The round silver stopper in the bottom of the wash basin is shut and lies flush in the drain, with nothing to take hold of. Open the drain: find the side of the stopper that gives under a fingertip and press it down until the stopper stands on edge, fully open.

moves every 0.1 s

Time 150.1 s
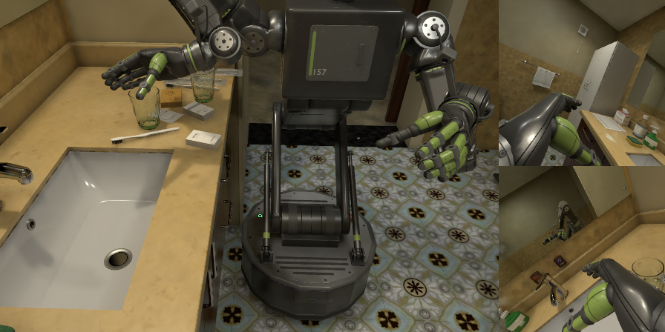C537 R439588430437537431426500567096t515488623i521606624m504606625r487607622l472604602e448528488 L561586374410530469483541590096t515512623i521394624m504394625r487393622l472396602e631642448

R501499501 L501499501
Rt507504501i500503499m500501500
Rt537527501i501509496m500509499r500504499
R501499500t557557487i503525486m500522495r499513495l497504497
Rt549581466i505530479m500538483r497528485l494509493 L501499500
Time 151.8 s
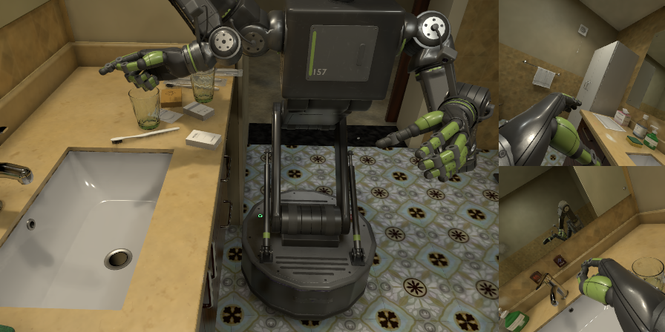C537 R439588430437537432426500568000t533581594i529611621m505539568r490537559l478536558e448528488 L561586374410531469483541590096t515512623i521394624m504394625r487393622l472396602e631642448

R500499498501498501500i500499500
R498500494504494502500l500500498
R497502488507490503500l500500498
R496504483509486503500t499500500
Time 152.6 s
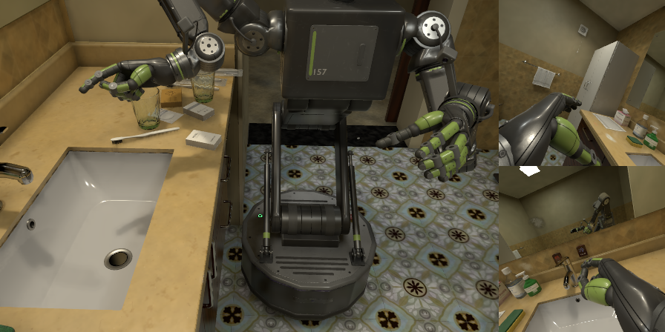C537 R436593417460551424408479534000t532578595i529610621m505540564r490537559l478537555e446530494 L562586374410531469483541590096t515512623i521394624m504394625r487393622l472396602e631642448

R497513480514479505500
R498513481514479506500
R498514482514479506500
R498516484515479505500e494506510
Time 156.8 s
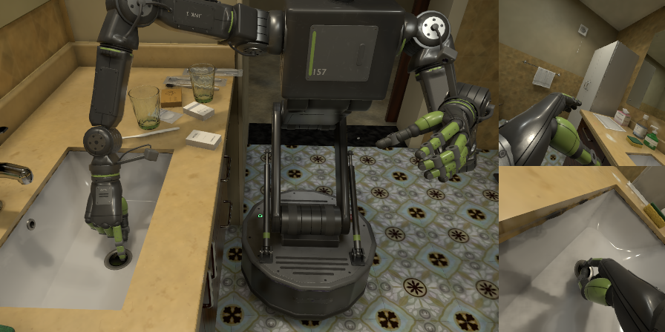C537 R427671408498599514507514401000t532578595i529610621m505540564r490537559l478537554e441556463 L561586374410531469483541590096t515512623i521394624m504394625r487393622l472396602e631642449

R501509503
R501510506
R500514507
R499517507
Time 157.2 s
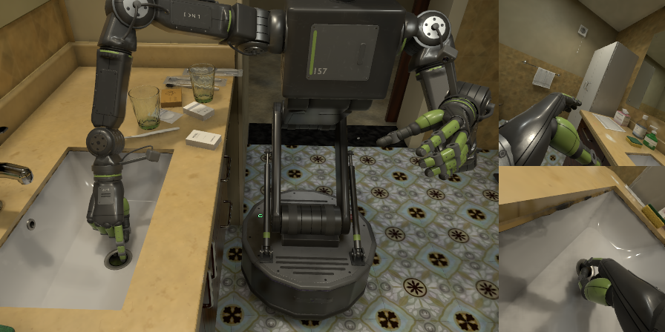C537 R427672409498600510508510401000t532578595i528613620m505540564r490537559l478537554e437560467 L562586375410530469483541590096t515512623i521394624m504394625r487393622l472396602e631642448

R499520507
R498522506i501496502
R498521505
Ri500493503 L499501498
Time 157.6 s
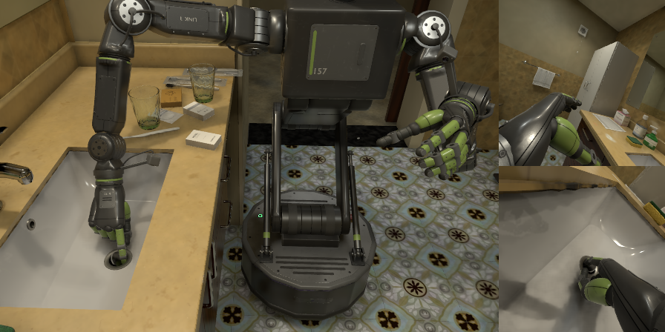C537 R427677409499600508508508401000t532578595i531617618m505540564r490537559l478537554e434565470 L562586374410530469483541590096t515512623i521394624m504394625r487393622l472396602e631642449

Ri499492504
Ri498491504
R500509504i498490504
Ri498489505
R500508504i497488505
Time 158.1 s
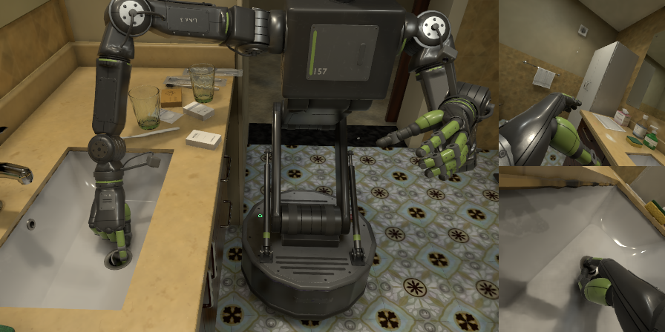C537 R427677409499600508508508401000t532578595i530615619m505540564r490537559l478537554e435565469 L562586374410530469483541590096t515512623i521394624m504394625r487393622l472396602e631642449

R500500502i497487505 L500500498
R500492499i497485505
R499483498
R496475499i497490503
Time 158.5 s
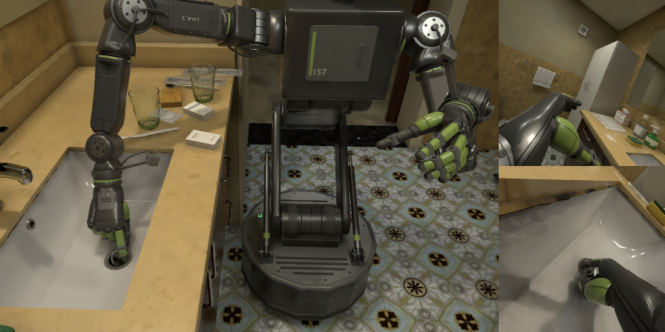C537 R427673408499599512508512401000t532578595i529603624m505540564r490537559l478537554e438560465 L561586373410531469483541590096t515512623i521394624m504394625r487393622l472396602e631642448

R492475500i497494502
R489480500i500505499
R486490501i501508497
R485499501i502508497
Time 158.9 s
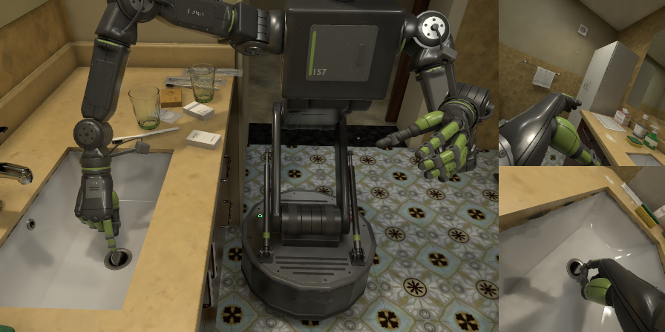C537 R422666408498599514507514401000t532578595i527604624m505540564r490537559l478537554e442554463 L562586374410531469483541590096t515512623i521394624m504394625r487393622l472396602e631642449

R487506501i502506498
R492510501
R500509501
R507505501
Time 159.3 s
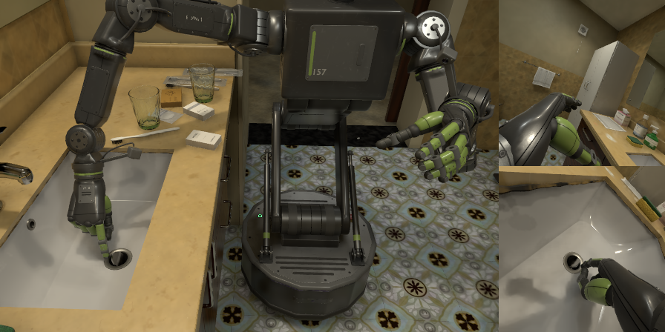C537 R418670408498599514507514401000t532578595i529610622m505540564r490537559l478537554e441558462 L561586374410531469483541590096t515512623i521394624m504394625r487393622l472396602e631642449

R513501500
R516499500
R518499501
R521498501i503501499 L501499501
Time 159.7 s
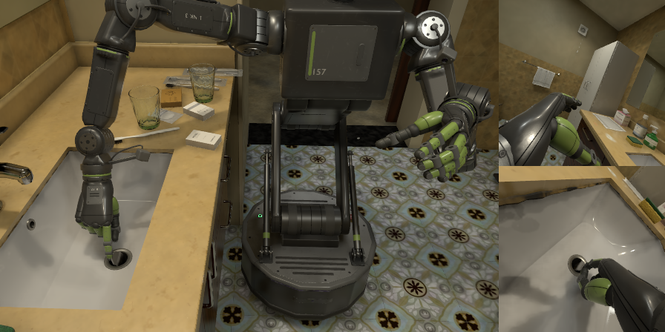C537 R422670408497599514505514401000t532578595i522609622m505540564r490537559l478537554e440557463 L561586374410531469483541590096t515512623i521394624m504394625r487393622l472396602e631642449

R522498500i507501499
R523497499i511501499
R520497499i516501500
Ri518501500
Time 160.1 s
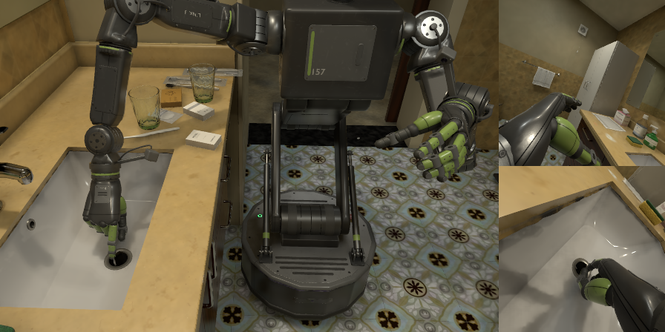C537 R427670408497599513503514401000t532578595i516609621m505540564r490537559l478537554e440555464 L561586374410531469483541590096t515512623i521394624m504394625r487393622l472396602e631642449

Ri518500500
Ri520500500
R511499500i521501500
R503495501i521500500
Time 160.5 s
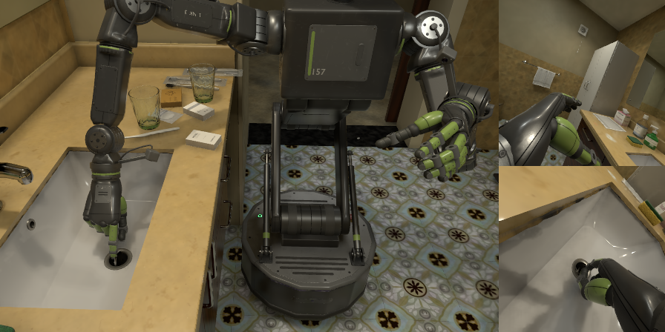C537 R426670408497599513502513401000t532578595i517608621m505540564r490537559l478537554e440555464 L561586374410531469483541590096t515512623i521394624m504394625r487393622l472396602e631642449

R495489501i522501499
R494479500i520500499
R497469501i518500498
R499463502i507501499
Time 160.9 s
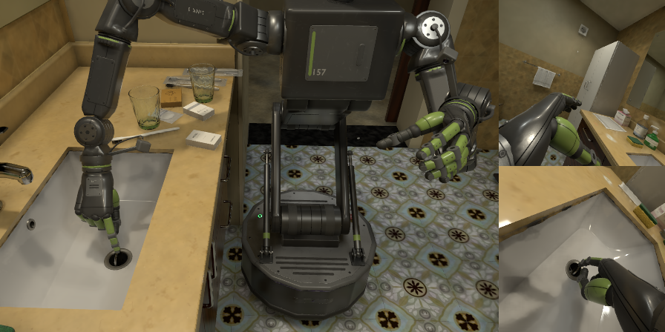C537 R423662408498599514506514401000t532578595i540609620m505540564r490537559l478537554e444550463 L562586373410530469483541590096t515512623i521394624m504394625r487393622l472396602e631642449

R498463504499499500500i492501501
R501462506495503503500i488501501 L499499501
R505459508491507505500i491500501
R508458511489509506500i495500500
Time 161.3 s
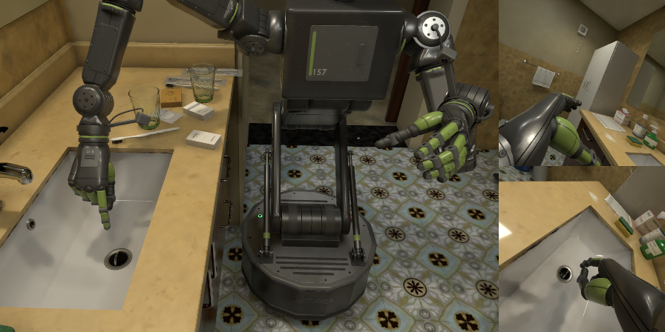C537 R423648409495600509503509400000t532578595i532610621m505540564r490537559l478537554e446538473 L561586374410531470483541590096t515512623i521394624m504394625r487393622l472396602e631642448

R510459511489509506500i498500500 L503499501
R510463511490508506500
R509467510491507505500
R507475508493506504500
